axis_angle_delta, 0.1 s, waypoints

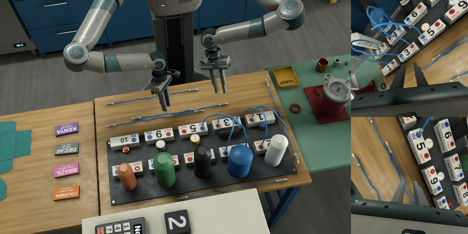R 515 -128 899, 28 5 -96, 82 -54 21, 28. L 534 132 986, 43 13 -89, -43 -84 -33, 29. Base. Camera 1499 -174 2326, -54 5 -84, 16 99 -5

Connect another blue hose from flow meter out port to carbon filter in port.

right position: -0.6 -2.3 -0.9; rotation: -0.72 0.44 0.53 9.5
left position: -1.4 -0.6 -2.5; rotation: 0.43 0.59 -0.68 13.2
base: 0.0 0.0 0.0
